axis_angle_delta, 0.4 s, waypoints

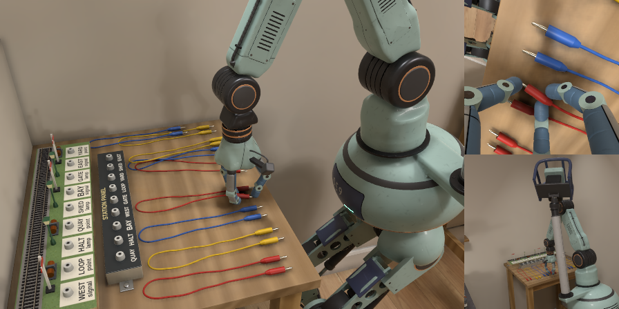R 327 36 15, -4 1 -100, 99 -12 -4, 26, tips 0 -34 146, 13 7 147, -12 7 147. Base. Camera 557 744 612, -24 -80 -55, -96 29 0

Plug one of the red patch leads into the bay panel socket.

position: 0.0 0.0 0.2; rotation: 0.13 0.99 -0.01 27.2; gripper: 2.4; thumb: 0.0 0.0 0.0; index: -0.1 -0.1 0.0; middle: 0.1 -0.1 0.0
base: 0.0 0.0 0.0
